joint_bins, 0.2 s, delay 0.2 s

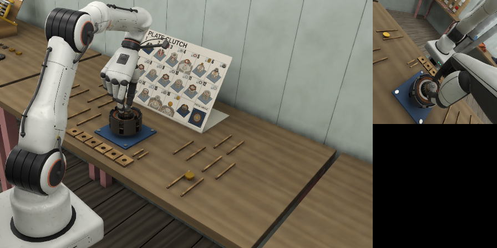R joints -25 26 81 -54 140 126, 487 181 115, 0 1 -100, -90 -43 -1, 20, tips 20 38 176, 22 95 177, 9 63 90, -14 59 80, -31 60 73. Torso joints 391. Base. Camera -297 -812 802, 64 57 -51, 70 -71 7

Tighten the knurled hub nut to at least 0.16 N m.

112 105 159 121 77 95 43 128 128 128 128 128 128 128 128 128 128 128 128 128 128 130 128 128 128 128
